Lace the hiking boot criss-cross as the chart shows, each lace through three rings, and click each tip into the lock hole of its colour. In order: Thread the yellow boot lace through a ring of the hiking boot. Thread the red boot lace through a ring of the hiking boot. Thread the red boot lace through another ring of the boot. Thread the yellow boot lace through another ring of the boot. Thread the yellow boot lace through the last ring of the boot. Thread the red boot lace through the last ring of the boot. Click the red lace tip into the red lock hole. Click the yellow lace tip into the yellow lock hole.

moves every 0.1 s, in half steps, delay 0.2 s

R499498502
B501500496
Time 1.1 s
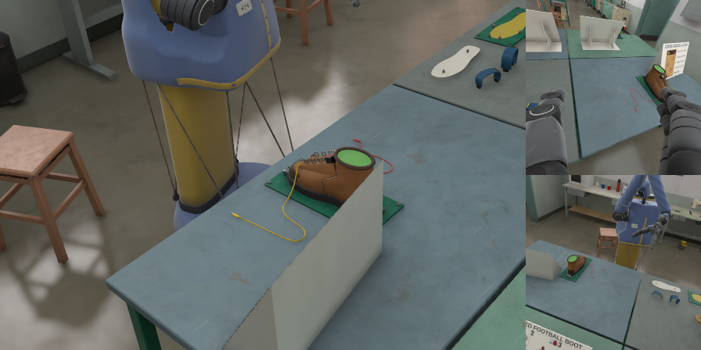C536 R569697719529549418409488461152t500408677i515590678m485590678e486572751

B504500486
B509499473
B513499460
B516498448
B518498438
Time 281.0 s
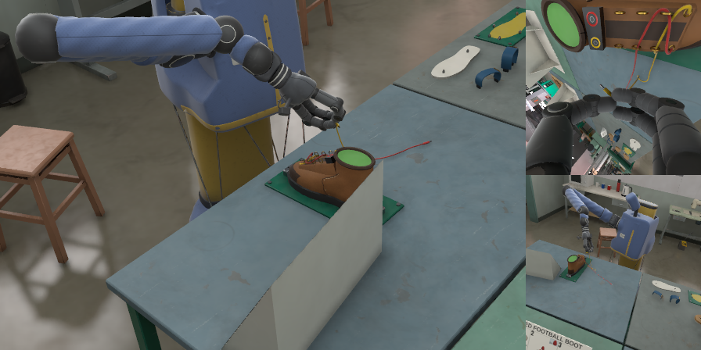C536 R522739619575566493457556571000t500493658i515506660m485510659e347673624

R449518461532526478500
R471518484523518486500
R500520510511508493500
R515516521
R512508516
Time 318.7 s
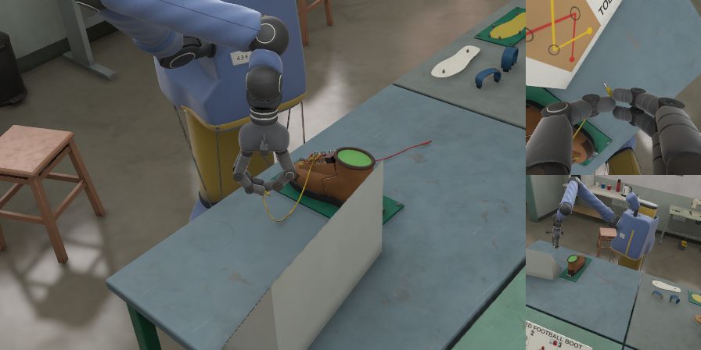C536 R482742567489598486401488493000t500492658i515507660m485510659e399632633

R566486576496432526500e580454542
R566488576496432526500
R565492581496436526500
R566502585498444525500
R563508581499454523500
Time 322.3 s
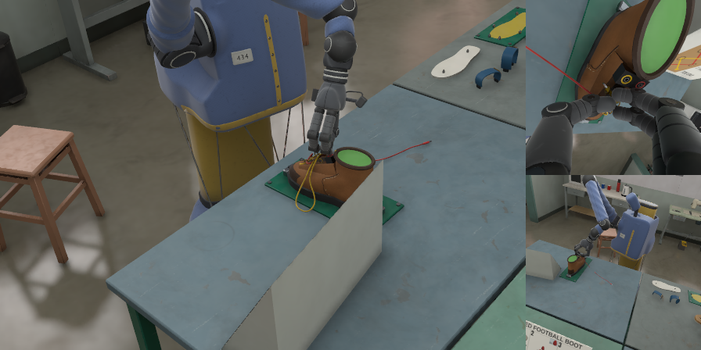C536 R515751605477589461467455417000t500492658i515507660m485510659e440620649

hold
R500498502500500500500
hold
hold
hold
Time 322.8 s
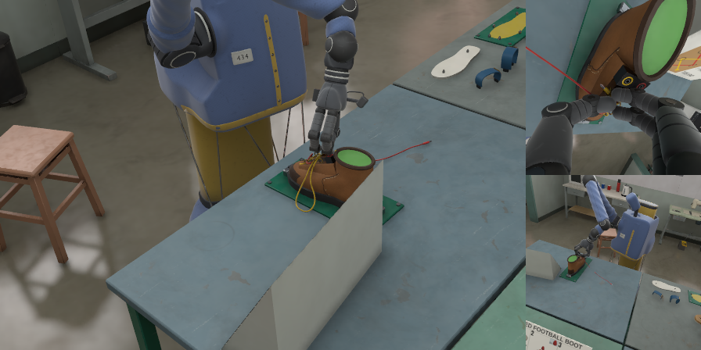C536 R515751605478589461467455417000t500493658i515506660m485510659e440620649

hold
Rt500501499i500499499
Rt500497500i500503499m500502500
R500496502t500493501i500506500m500504501
Rt500492501i500507500
Ri500507501
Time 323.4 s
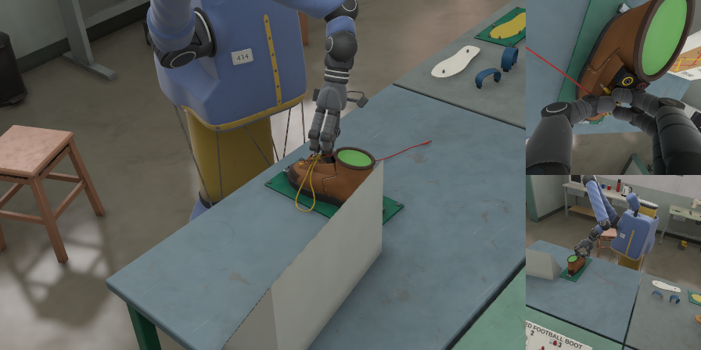C536 R515751605478589461467455417000t500490658i515508659m485511659e440620649

hold
Ri500504501
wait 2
R499494504
R498486507
R495476512i500499500
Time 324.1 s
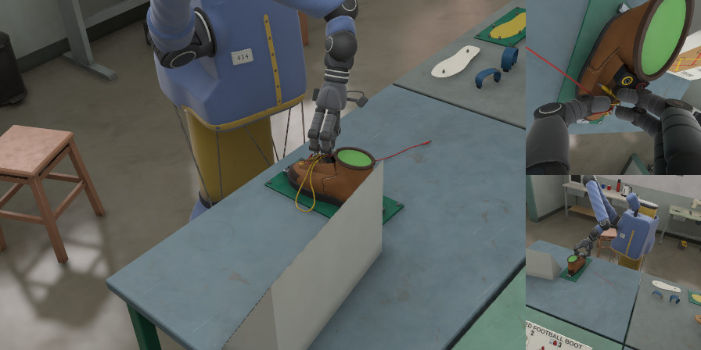C536 R515750605478589461467455417007t500484659i515515660m485514660e439620649

R493468514498504499500i500498500
R497474513490526484500
R502484510480548470500
R505492505476560463500t500501500
R510494506476562461500e494506491
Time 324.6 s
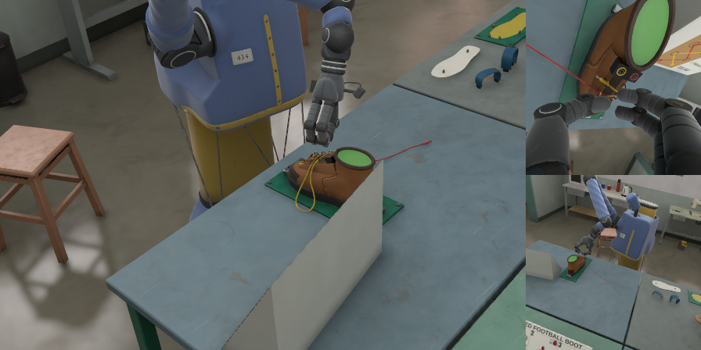C536 R514745607480589459452454425007t500484659i515514660m485514660e435618650

R510496508476562461500e501504496
R511494510476562461500e514490517
R512494507474562461500e524480531
R513494509476562461500e526490520
R510494508477560456500e510502500
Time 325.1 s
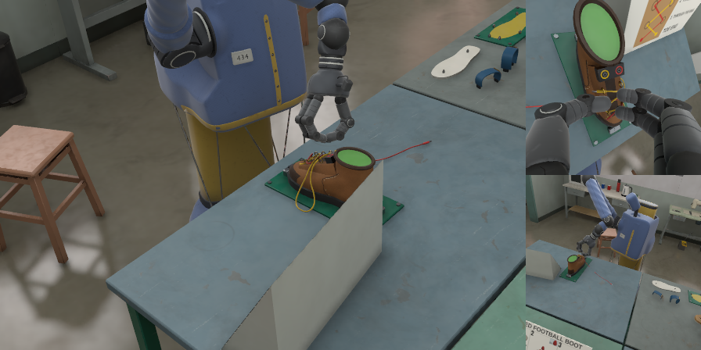C536 R516744608485586451410467471006t500485659i515514660m485514660e435618651

R510496506478558454500e500508490
R509496504480556451500e497508488
R512496505481556449500e501502498
R512496507481556447500e515482527
R511496510479554449500e522484530
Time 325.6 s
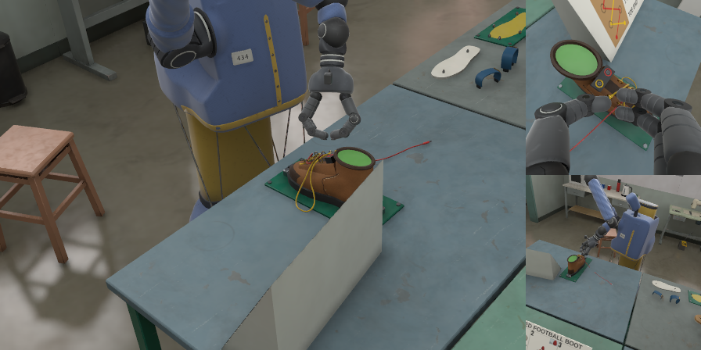C536 R519743609490580441407513534006t500485659i515514660m485514660e438616653

R511494510479554449500e523498511
R512498505481556447500e524506498
R511500503483554447500e521508495
R512498505484550444500e525494519
R512496507484548442500e525482535
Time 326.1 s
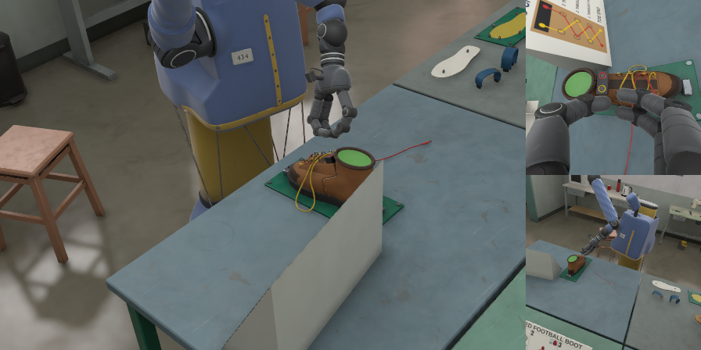C536 R522742610494573432447555564006t500485659i515514660m485514660e443614658

R511494510485548440500e522492521
R510498508485546440500e519504502
R511500503485546440500e524510498
R513500503485546438500e534510504
R512498507486544444500e547492540
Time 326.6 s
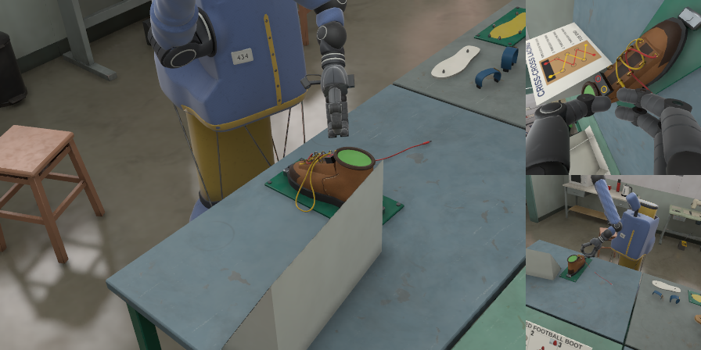C536 R525742611499565424523574563006t500485659i515514660m485514660e450613663

R508498506491526465500e538484546
hold
R499498502500502498500
hold
hold
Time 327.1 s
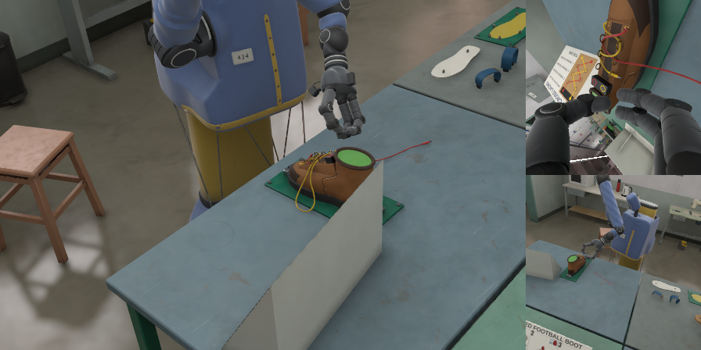C536 R527742611500559419561564547006t500485659i515514660m485514660e457611671

hold
hold
R496520501494496524500
R492540500488492544500
R496540501488492542500
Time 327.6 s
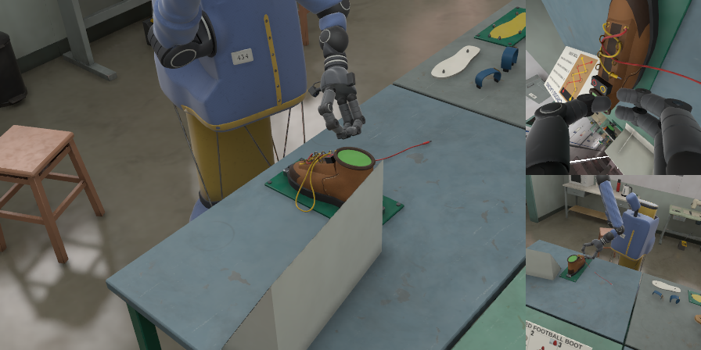C536 R527742611499558419560566546006t500485659i515514660m485514660e462612672

R498526499489494531500e578528522
R495516495
R496508493497500505500
R498504490
R498504490
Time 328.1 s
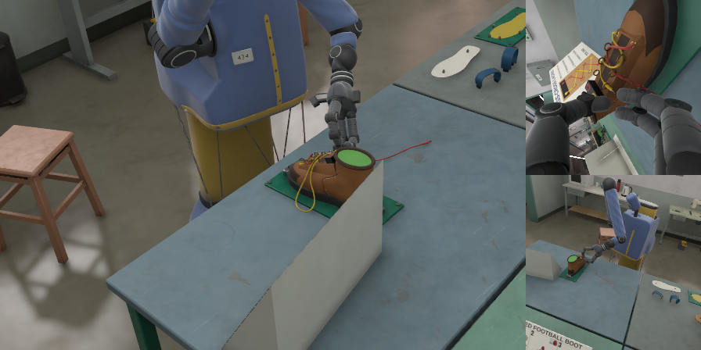C536 R525751610488549414536583543006t500485659i515514660m485514660e478618676

R499502496
hold
hold
hold
R500498502
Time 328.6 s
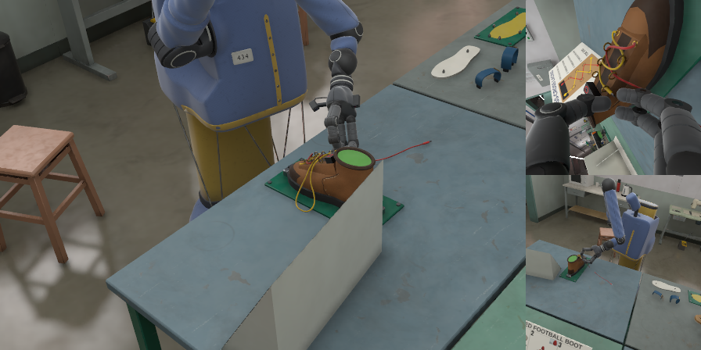C536 R525752608488549414536583542006t500485659i515514660m485514660e478619675

R500498500
R500500498
hold
R502500500
R501498498
R500500498
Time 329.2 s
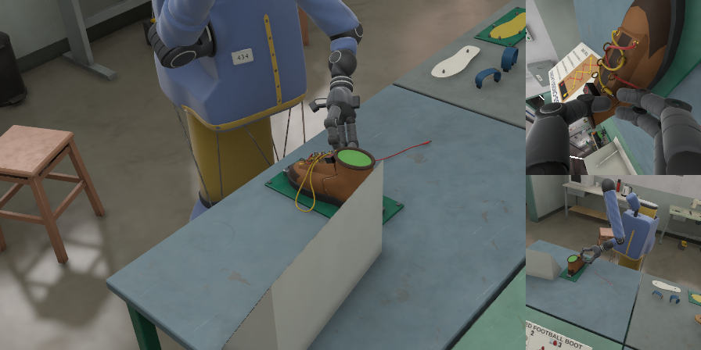C536 R525753607488549414536583542006t500485659i515514660m485514660e478620674

R500500500
R500500500
R500498498
R500498498
hold
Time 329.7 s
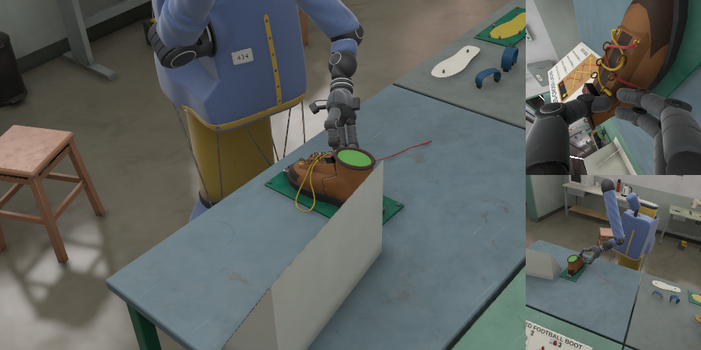C536 R525753606488549414536583542006t500485659i515514660m485514660e478620673

R500498502
Rt500499500
hold
Rt500499501
hold
Rt500499501
Rt500504500i500495499m500495500
Rt500505500i500495500
Ri500495500m500495500
Rt500504500i500495500m500495500
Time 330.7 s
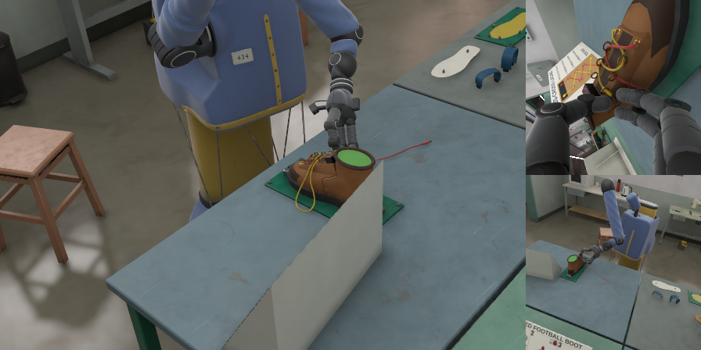C536 R525753606488549414536583542002t500487658i515512660m485512660e478620673

R500496502t500504500i500495500m500495500
Rt500504500i500495500m500495500
Rt500504500i500494500m500496500
Rt500500499i500499499m500499499
Rt500502498i500497498m500497498
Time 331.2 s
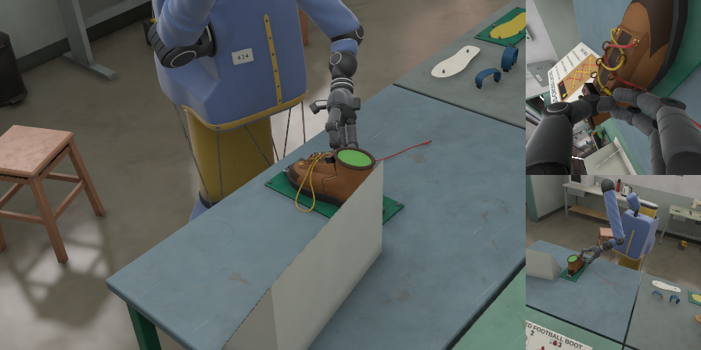C536 R525753606488549414536583542000t500493659i515508661m485505661e478620673

Rt500503498i500497498m500496498
hold
hold
R500498502
Rt500502499i500498499m500498499
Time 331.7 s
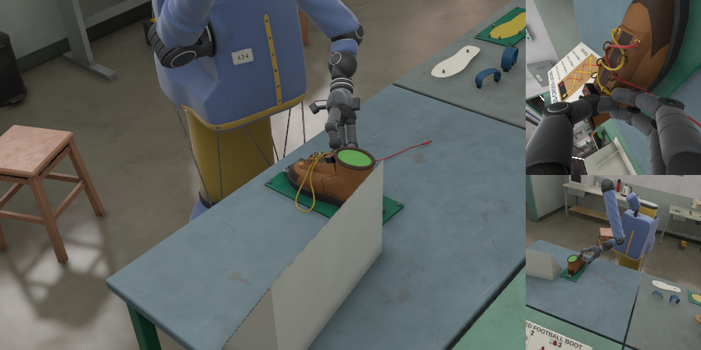C536 R525753606488549414536583542000t500493658i515506660m485505661e478620673

hold
R503498503
R505500505
R507500504
hold
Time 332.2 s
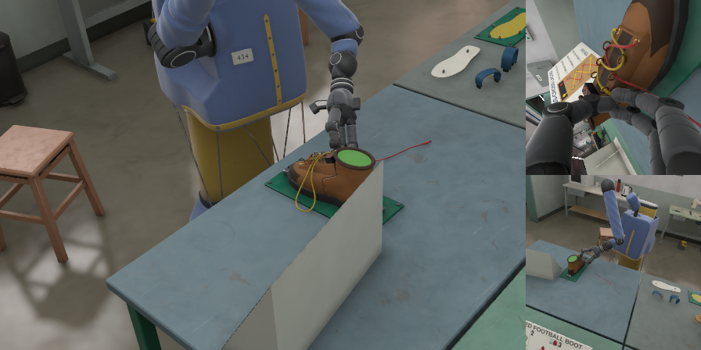C536 R525753606488549414536583542000t500493658i515506660m485505661e479620673

R503498503
hold
hold
R507498504t500499500i500501500m500502499
R513500509
R517502510504500501500t500502499i500498499m500497499
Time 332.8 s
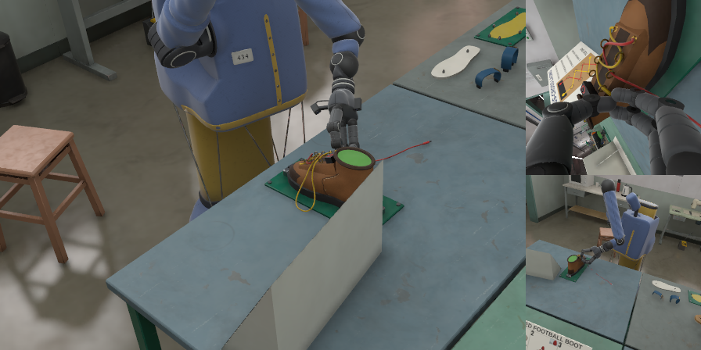C536 R526754606488549414536583542000t500493658i515506660m485505661e479621673

R523502509509502502500t500501499i500499499m500499499
R531502507519504503500
R541504508530506505500
R546504509536506505500t500502499i500498499m500499499
R546504511536506505500m500498499e488514468
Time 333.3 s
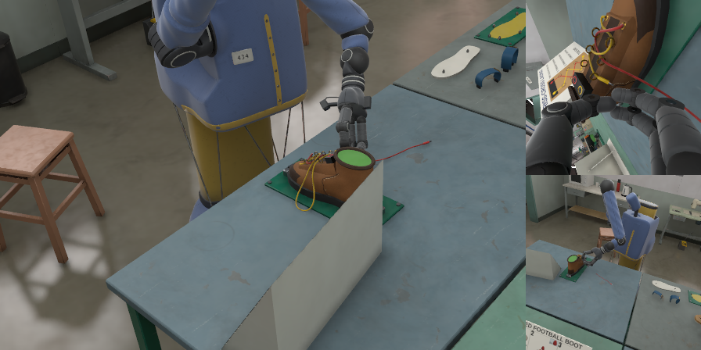C536 R533755609484560422535578553000t500492658i515506660m485506660e477622669

R542504512534508506500e497518472
R540506513536508505500t500502499e503524468
R538508513536506505500t500501500i500499500m500499500
R536508514536506505500m500499500
R536510514536506505500m500499500
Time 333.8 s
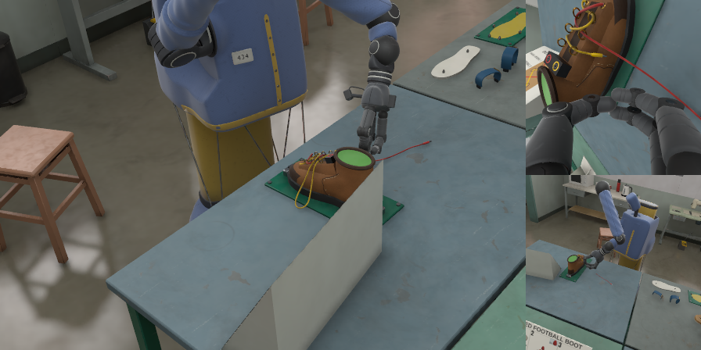C536 R544758612475581448535558573000t500493658i515506660m485506660e476626662

R536510514534508506500t500500499m500500499
R536510514534508506500t500500499i500499500m500500499
R539512515534508506500
R546518520527508502500t500501500m500499500
R557524523518510498500e553548497
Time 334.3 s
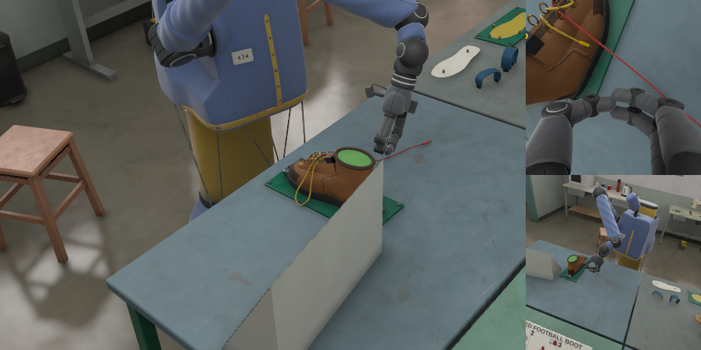C536 R553761616467591476537536586000t500492658i515506660m485506659e482634657

R566530525509510496500
R573536527504512493500
R575536527502512493500
R572536525501512494500
R559528523500510492500
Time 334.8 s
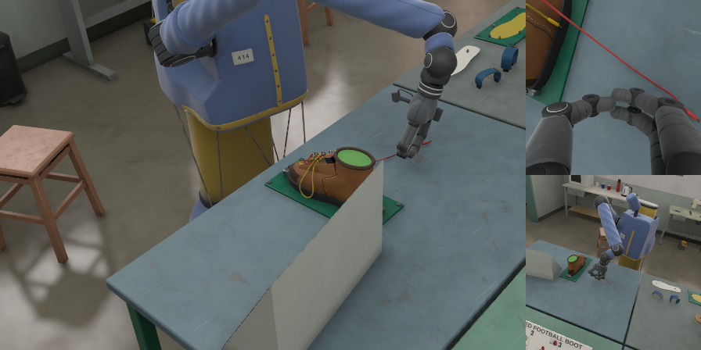C536 R572771623468595492548523585000t500492658i515506660m485506660e498650656

R543520516500508492500
R531512509501510489500
R526508506501516485500
R521506503500518484500
R521506501502516483500e472514462
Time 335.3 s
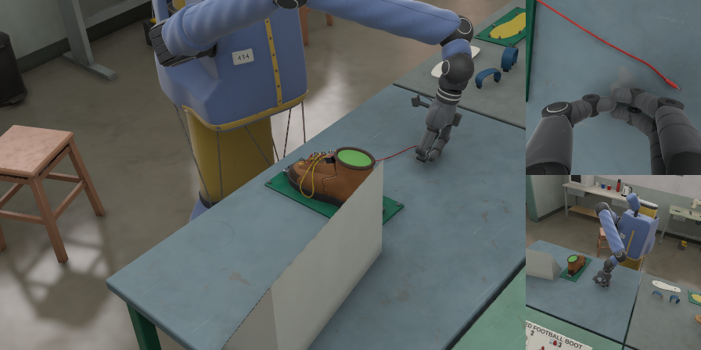C536 R584777627475597496559518579000t500492658i515506660m485506660e502658653

R521506503502516483500
R521504503501516485500
R513502503501510489500
R505500503501504496500
hold
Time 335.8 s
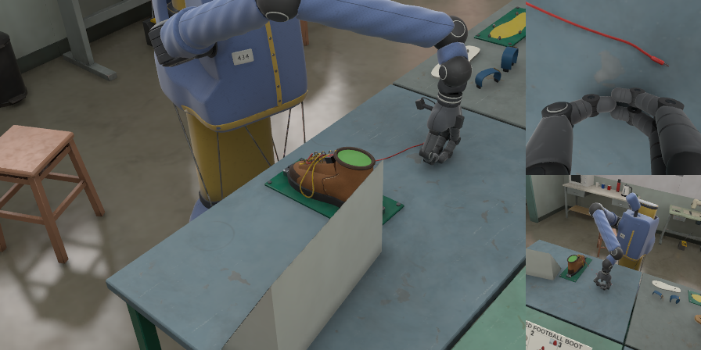C536 R590779627488599500571509570000t500492658i515506660m485506660e495661645

hold
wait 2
R499498502
R499500502
hold
hold
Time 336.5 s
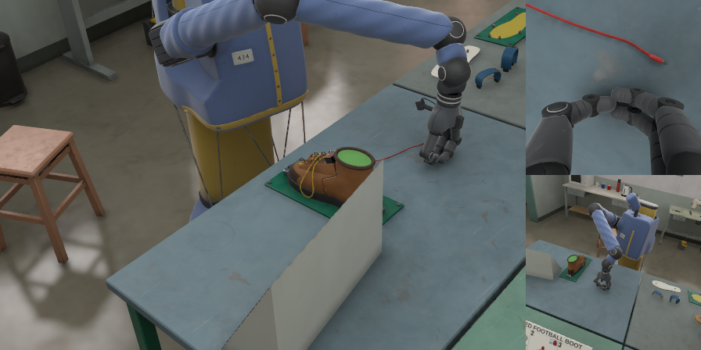C536 R590779627488599500571509570000t500492658i515506660m485506660e495661644

hold
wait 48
R498480500i500500499m500500499
R494462499t500498500i500503500m500503500
R479454497496496499500t500494500i500506500m500506500
R459454494490490500500t500493500i500507500m500507500
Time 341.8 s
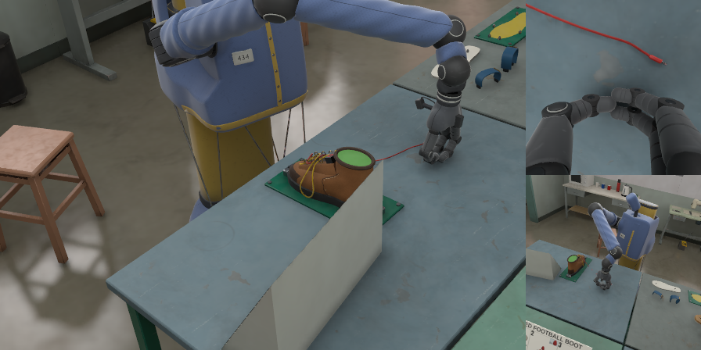C536 R589776627488599500571509570000t500492658i515507660m485507660e494659644

R439446486485486499500
R425438481484484500500t500497500e431430505
R416432477482482500500
R412430478480480501500
R407436475480480503500
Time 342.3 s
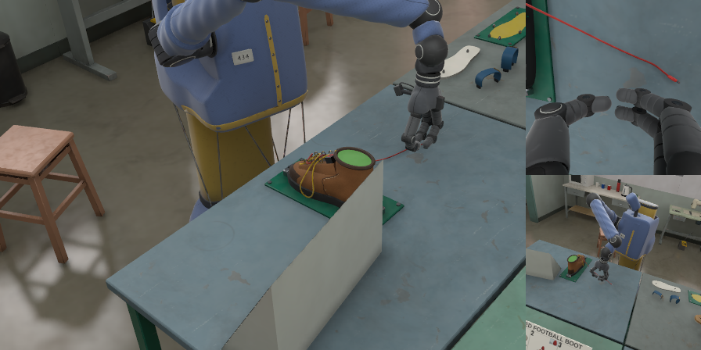C536 R573761622490598485561518577006t500485658i515514660m485513660e476642645

R403446474480482503500e416444508
R401458473483484504500e413450507
R396464472483486504500e411458505
R394468470483486504500e408464504
R401472475484486504500e413470505
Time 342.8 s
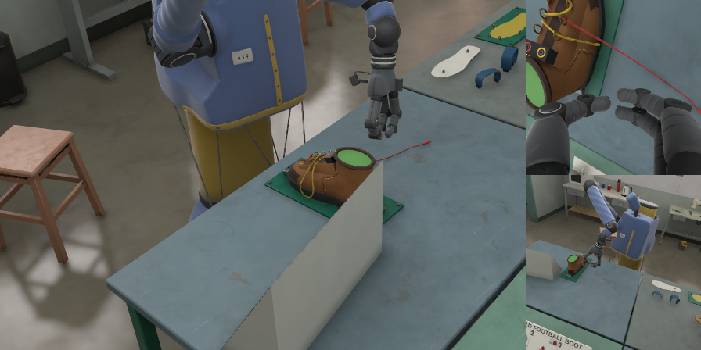C536 R546748613494594466548533582006t500485658i515514660m485514660e450626646

R439482486491492504500
hold
hold
hold
R499496502
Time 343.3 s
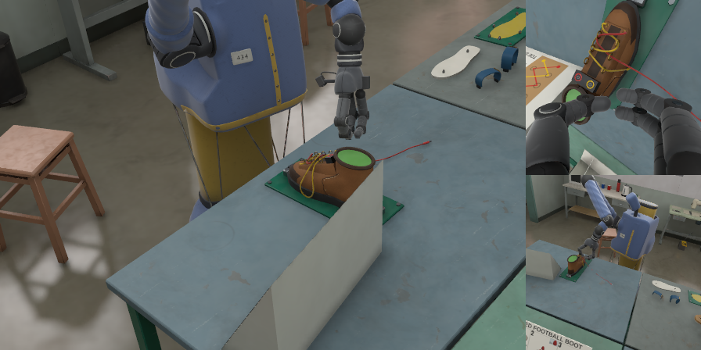C536 R532744609495591459541540582006t500485658i515514660m485514660e438621647

hold
R499496502
R500494502
hold
hold
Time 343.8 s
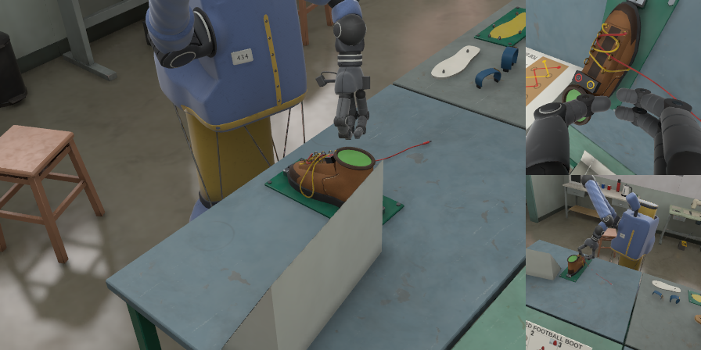C536 R532744609494591459541540582006t500485658i515514660m485514660e437621647

R501498504
hold
R501504506497496511500e528510497
R505514513491488529500
R511524518486482545500
R509526520484480551500
R505528519482482552500
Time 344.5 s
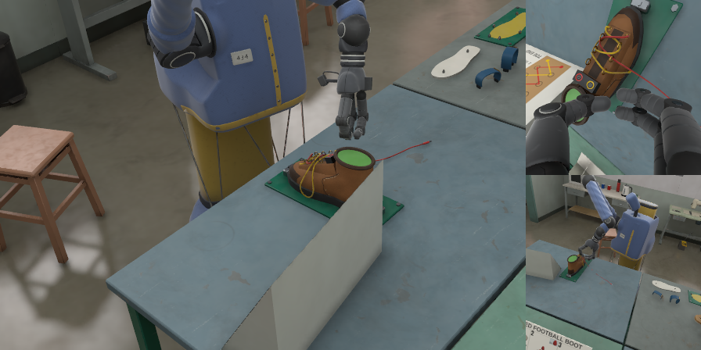C536 R532746610485588454530548582006t500485658i515514660m485514660e453622653

R497530513484484551500
R491534506488486550500
R486534503491488546500e621540563
R485528499492490535500e597528567
R483520498494494524500e564520544
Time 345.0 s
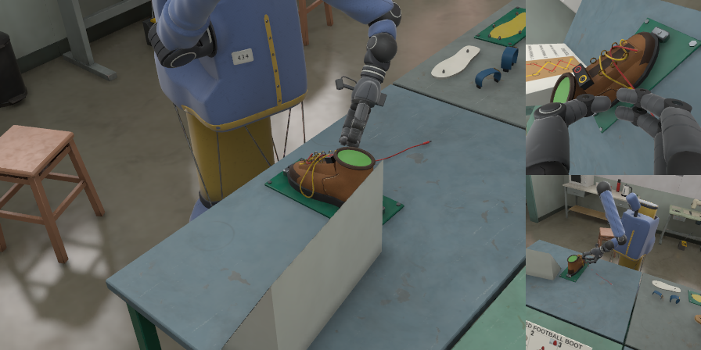C536 R531753612459569440494563577006t500485658i515514660m485514660e481627666

R481512497
R482508494
R488504495500500500500
hold
hold
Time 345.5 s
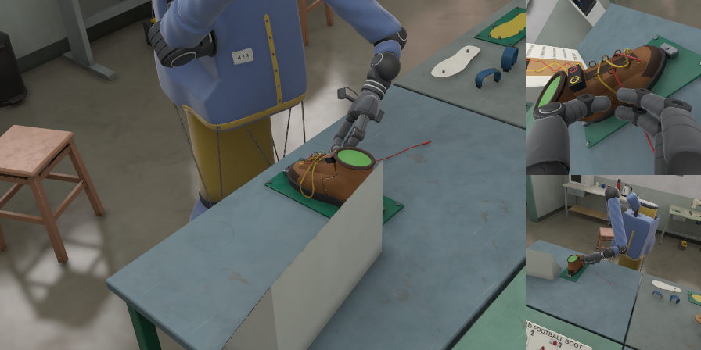C536 R526758611450558435478564574006t500485658i515514660m485514660e494631675

hold
hold
hold
R500500502
R502500501
hold
